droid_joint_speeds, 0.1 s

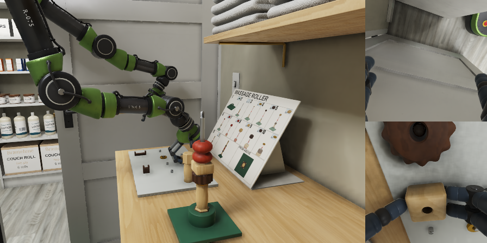R joints -2 8 76 -1 -42 -161, 587 -174 16, 4 20 -98, -98 21 0, 43, tips 0 -31 130, 12 29 130, -12 30 131. L joints 2 47 28 -1 -116 -2, 637 241 107, 0 0 -100, -100 0 0, 126, tips 0 75 145, 12 -74 147, -12 -74 147. Torso joints 816. Base. Camera 141 -995 378, 45 87 -22, 89 -46 -1

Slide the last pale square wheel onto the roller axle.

[0.00, 0.01, -0.01, 0.00, 0.00, 0.00, 0.74, 0.000, 0.011, 0.000, 0.000, 0.000, 0.000, 0.000, 0.000, 0.000, 0.00, 0.02, -0.04, 0.00, 0.02, 0.00, 0.00, 0.000, 0.000, 0.000, 0.000, 0.000, 0.000, 0.000, 0.000, 0.000, 0.000, 0.000, 0.000, 0.00]
